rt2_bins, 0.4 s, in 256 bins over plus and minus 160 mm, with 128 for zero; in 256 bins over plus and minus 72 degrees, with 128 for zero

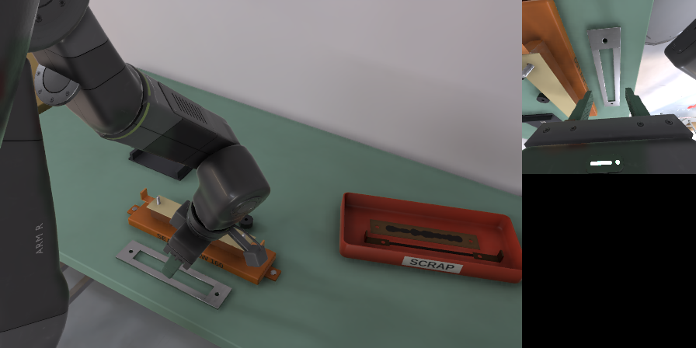R 241 -276 57, 36 24 -90, -55 83 0, 57. Camera -251 -117 666, 66 -40 -64, -48 -88 6

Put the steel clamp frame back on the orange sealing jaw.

0 127 128 121 128 128 128 122
